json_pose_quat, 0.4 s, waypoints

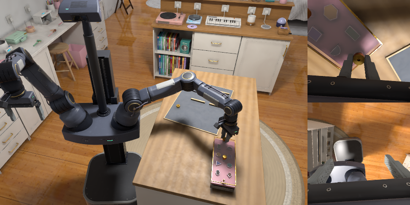R 396 -203 1284, 0 0 -100, 0 -100 0, 110. L 254 710 959, 0 0 -100, -91 -42 0, 23. Base. Camera 1144 317 1983, -76 1 -65, 2 100 -1
{"right": {"position": [0.396, -0.203, 1.284], "rotation": [0.000, 1.000, 0.000, -0.001], "gripper": 0.110}, "left": {"position": [0.254, 0.710, 0.959], "rotation": [0.002, -0.841, 0.541, 0.002], "gripper": 0.023}, "base": [0.000, 0.000, 0.000]}

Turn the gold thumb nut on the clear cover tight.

{"right": {"rotation": [0.000, 1.000, 0.000, 0.000]}, "left": {"position": [0.254, 0.709, 0.959], "rotation": [0.001, -0.794, 0.609, 0.002], "gripper": 0.000}}
